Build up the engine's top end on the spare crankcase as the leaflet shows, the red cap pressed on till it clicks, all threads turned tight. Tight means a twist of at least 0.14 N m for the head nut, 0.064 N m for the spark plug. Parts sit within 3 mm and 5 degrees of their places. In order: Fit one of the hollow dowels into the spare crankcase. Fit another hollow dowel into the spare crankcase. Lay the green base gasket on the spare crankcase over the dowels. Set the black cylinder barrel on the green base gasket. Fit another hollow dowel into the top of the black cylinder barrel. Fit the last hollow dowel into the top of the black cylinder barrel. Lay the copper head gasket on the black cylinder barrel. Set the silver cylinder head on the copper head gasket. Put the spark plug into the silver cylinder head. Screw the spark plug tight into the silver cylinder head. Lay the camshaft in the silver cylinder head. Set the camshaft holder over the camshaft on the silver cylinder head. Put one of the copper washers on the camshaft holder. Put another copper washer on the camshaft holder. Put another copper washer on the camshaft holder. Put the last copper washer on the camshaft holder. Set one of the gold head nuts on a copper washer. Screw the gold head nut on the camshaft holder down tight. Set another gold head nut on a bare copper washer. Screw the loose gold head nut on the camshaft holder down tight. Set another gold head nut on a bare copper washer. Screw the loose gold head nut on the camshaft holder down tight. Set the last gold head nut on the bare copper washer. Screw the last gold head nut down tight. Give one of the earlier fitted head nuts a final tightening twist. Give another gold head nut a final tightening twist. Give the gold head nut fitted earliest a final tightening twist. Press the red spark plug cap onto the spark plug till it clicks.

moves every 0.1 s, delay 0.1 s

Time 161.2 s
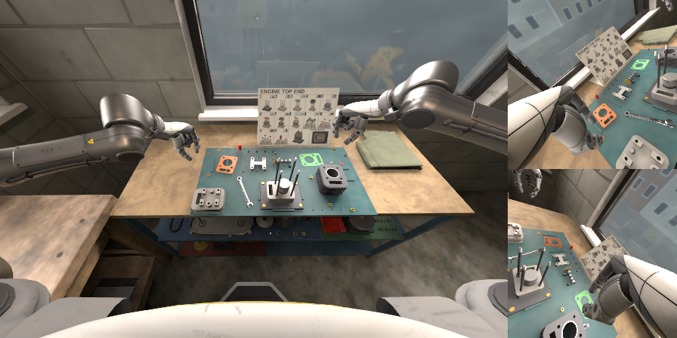C550 R573593363500600500443500582012t515531634i516571635m507547580r489544571e647552277 L441602359508600496456500410011t515469634i517430635m507453580r489456571e354556284 E500550

L460474510504513506500
L470480507503509505500
L480486504502506503500
L490493502501503502500
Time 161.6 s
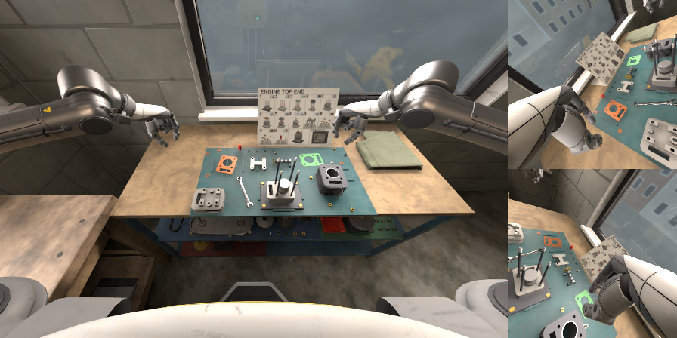C550 R573593363500600500443500582012t515531634i516571635m507547580r489544571e647552277 L427593362501600500443500418011t515469634i517430635m507453580r489456571e351545277 E500550

hold
hold
L500499499500500500500
hold
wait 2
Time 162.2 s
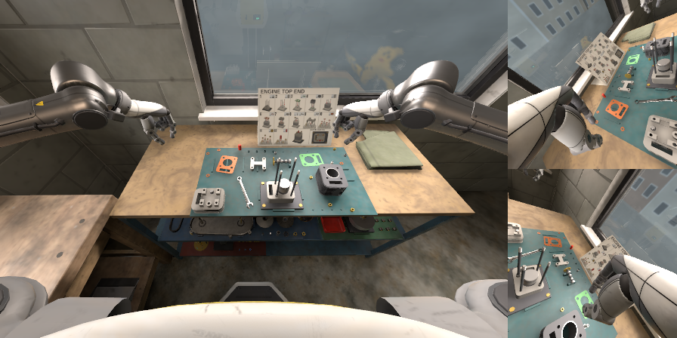C550 R573593363500600500443500582012t515531634i516571635m507547580r489544571e647552277 L426592363500600500442500418011t515469634i517430635m507453580r489456571e351545277 E500550

hold
L501500498
hold
L501500498
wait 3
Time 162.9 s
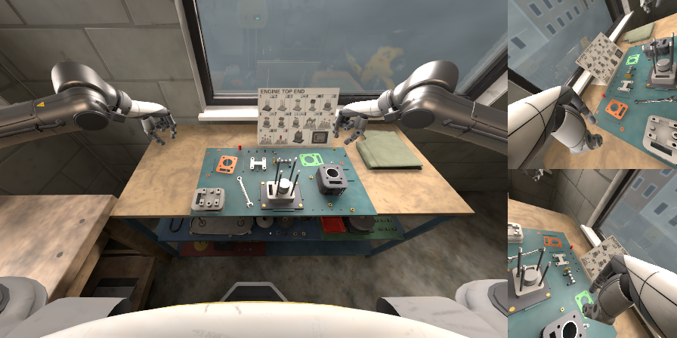C550 R573593363500600500443500582012t515531634i516571635m507547580r489544571e647552277 L426593363500600500443500418011t515469634i517430635m507453580r489456571e351545277 E500550

B500496500
B500484499
B501468499
B501455499
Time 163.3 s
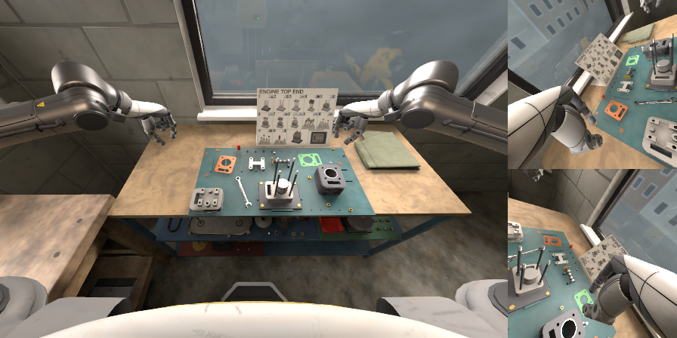C550 R574592363501600500443500582012t515531634i516571635m507547580r489544571e650552277 L428593363501600500443501418011t515469634i517430635m507453580r489456571e354545277 E500550

B501448498
B501448497
B501455498
B500469499
